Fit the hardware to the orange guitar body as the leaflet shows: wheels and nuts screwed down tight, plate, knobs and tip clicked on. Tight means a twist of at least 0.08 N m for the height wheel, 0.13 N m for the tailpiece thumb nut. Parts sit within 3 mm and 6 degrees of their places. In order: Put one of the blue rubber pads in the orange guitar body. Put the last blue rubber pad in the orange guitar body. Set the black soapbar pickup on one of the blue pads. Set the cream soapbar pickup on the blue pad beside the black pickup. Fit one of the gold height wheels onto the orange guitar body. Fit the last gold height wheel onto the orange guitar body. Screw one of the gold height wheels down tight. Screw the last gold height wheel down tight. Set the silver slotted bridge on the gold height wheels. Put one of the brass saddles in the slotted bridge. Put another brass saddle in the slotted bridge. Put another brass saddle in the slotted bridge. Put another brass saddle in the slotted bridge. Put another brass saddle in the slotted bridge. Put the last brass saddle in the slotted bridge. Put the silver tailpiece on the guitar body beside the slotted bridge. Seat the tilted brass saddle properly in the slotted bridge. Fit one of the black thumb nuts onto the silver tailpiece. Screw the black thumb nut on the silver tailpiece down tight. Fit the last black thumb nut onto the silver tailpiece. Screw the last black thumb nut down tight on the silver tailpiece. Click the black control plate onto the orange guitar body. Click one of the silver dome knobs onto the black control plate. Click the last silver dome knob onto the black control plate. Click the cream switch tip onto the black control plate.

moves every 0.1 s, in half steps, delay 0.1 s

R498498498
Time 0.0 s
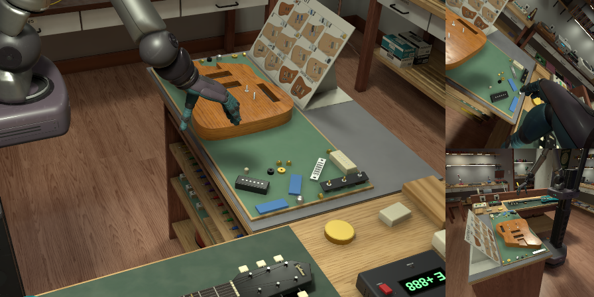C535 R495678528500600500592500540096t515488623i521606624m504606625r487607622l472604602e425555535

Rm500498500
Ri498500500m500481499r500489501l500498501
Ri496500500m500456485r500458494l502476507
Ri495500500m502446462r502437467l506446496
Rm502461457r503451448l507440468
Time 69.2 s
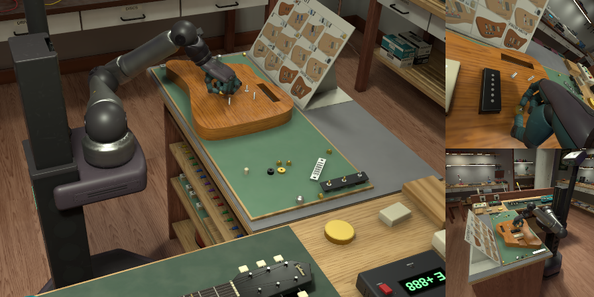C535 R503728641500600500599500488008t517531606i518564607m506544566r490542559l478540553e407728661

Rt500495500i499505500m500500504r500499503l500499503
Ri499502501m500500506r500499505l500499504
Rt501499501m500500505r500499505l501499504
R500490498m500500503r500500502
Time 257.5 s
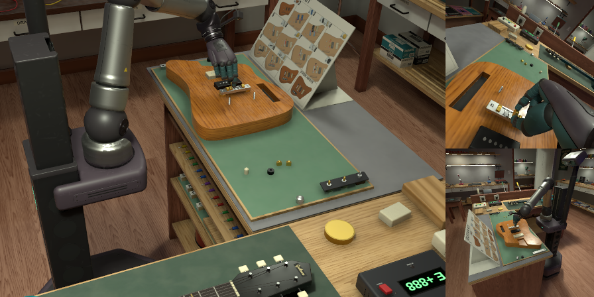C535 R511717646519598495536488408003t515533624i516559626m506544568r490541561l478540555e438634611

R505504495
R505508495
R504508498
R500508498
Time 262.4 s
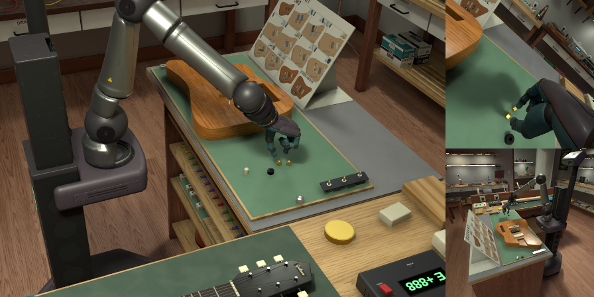C535 R543727568502600501590498544009t515529624i515565626m506543574r490540566l478539559e449629580

hold
hold
hold
R498498500
R496498500
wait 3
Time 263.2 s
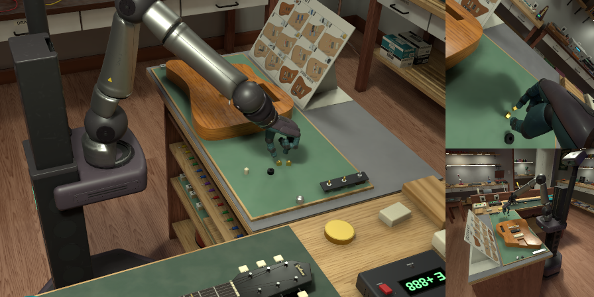C535 R543727568502600500590498544009t515529624i515565626m506543574r490540566l478539559e449629580

R498520500500504502500
R500538500500508502500
R500548502500510502500
R498542500500508500500
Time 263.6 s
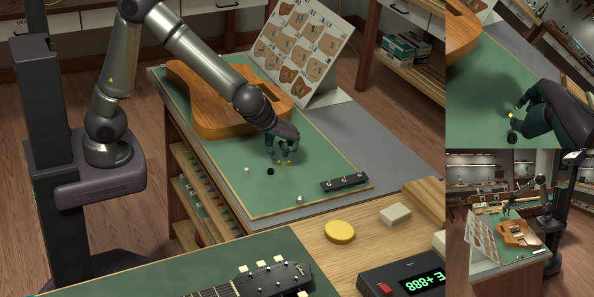C535 R543731568501600501591499542009t515529624i515565626m506543574r490540566l478539559e451630580

R498526500
hold
R498504500
hold
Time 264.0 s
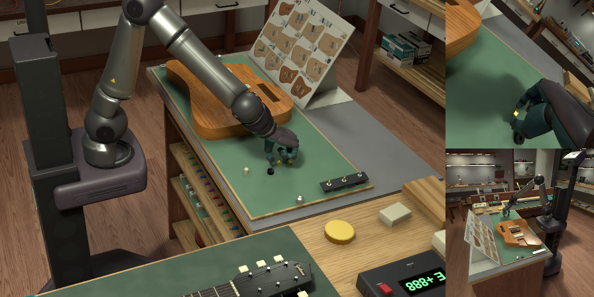C535 R543735568501600500592499539009t515529624i515565626m506543574r490540566l478539559e454631580

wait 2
Rt500505500i501493500
hold
Ri501492499
Ri501494499
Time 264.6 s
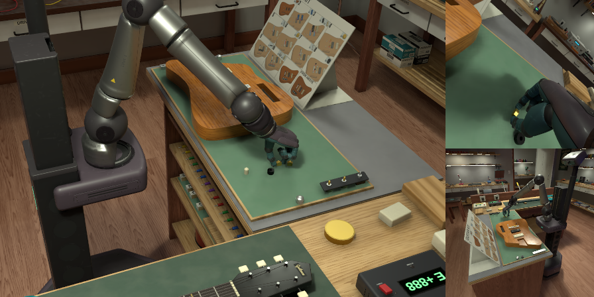C535 R543735568501600500592499539004t515533624i516560626m506543574r490540566l478539559e454631580

Rt500504499i501494498m500500499r500500499
Rt500505498m500500497r500500497l500500498
hold
Rt501504499i500496499m500500497r500500497l501500497
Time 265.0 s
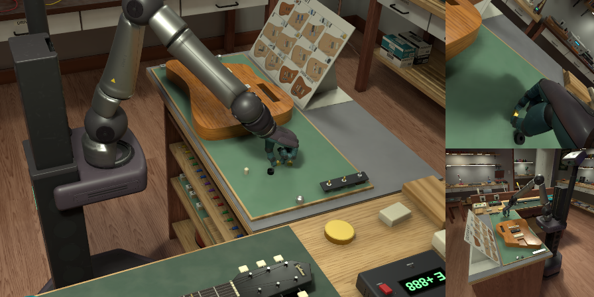C535 R543735568501600500592499539003t515533624i516558626m506543573r490540565l478539559e454631580

Rm500500497r500501498l501501498
hold
hold
R494486515500496500500
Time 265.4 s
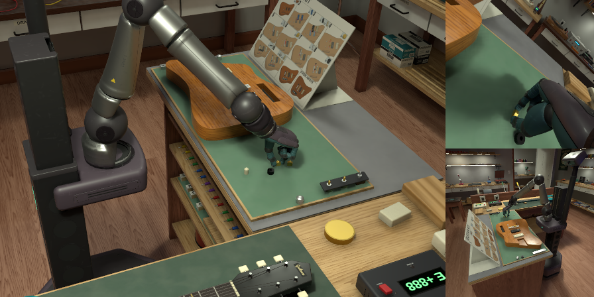C535 R543735568501600500592499539003t515532624i516558626m507543570r490541562l479540556e454631580

R488472536502490500500
R478456569504474500500
R467450597506454499500
R462450619508434501500
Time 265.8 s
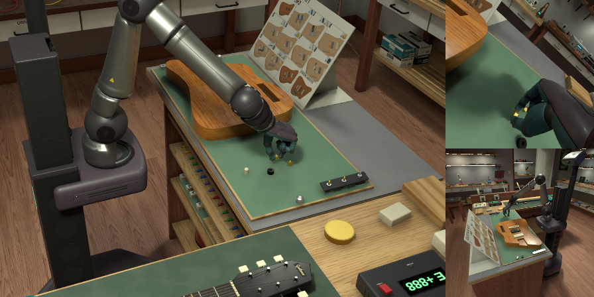C535 R541732573501600501590498544003t515532624i516558626m507543569r490541562l479540556e450629581

R457450632510418501500
R456454638510406503500
R457456642513400505500
R457460642511396507500
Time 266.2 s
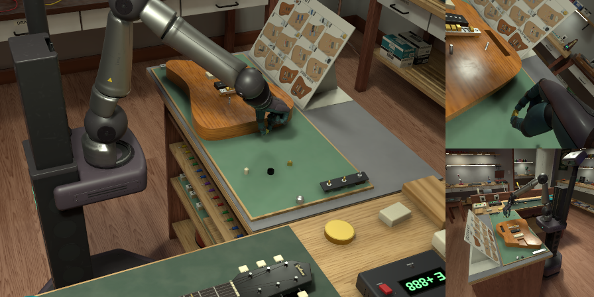C535 R535723595499600506563496578003t515532624i516558626m507543569r490541562l479540556e446628581

R457464644511396509500
R457466646509398511500e565526535
R455472646509404511500e568530544
R457480644507414511500
